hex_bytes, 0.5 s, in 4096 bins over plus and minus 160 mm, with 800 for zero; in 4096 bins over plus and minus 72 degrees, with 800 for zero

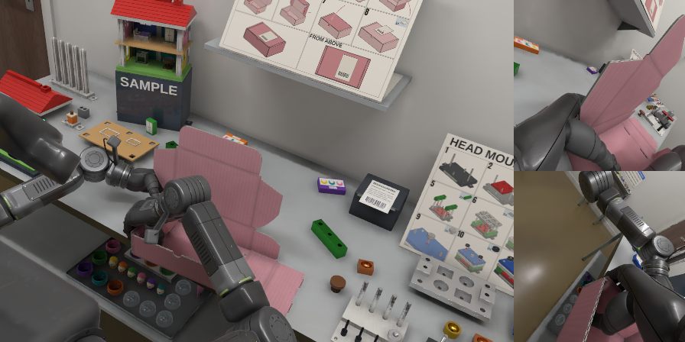R -148 773 774, 7 98 16, -92 0 39, 33, tips 15 24 123, 21 72 125, 4 74 125, -12 71 122, -28 73 109. L -88 729 864, 68 31 -66, -69 -1 -72, 96, tips 17 10 122, 21 -105 124, 4 -106 125, -13 -107 122, -28 -104 103. Base. Camera 793, 7 58 81, 99 -13 0

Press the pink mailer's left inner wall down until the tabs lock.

80680E802800800800E248008657F38007AD7F48017BF7F97FF7F27F67FE7DC80082A8027F1800800800000800800800800800800800800800800800800800800800800800800
